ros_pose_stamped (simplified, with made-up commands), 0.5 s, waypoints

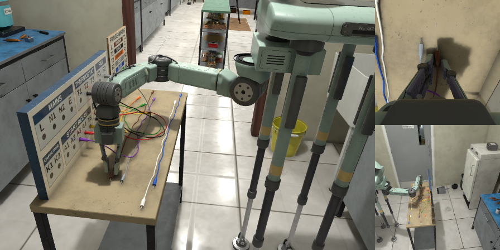R 658 270 809, -2 13 -99, 99 15 0, 18. Base. Camera 364 1019 1410, 6 -87 -49, -99 -10 4
pose: {position: {x: 0.6581, y: 0.2698, z: 0.8091}, orientation: {x: -0.650, y: -0.757, z: -0.044, w: 0.052}}
gripper: {position: 0.0183}
base: {forward: 0.0000, left: 0.0000, turn_left: 0.000}

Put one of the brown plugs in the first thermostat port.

pose: {position: {x: 0.6589, y: 0.2696, z: 0.8003}, orientation: {x: -0.644, y: -0.762, z: -0.046, w: 0.052}}
base: {forward: 0.0005, left: 0.0000, turn_left: -0.001}
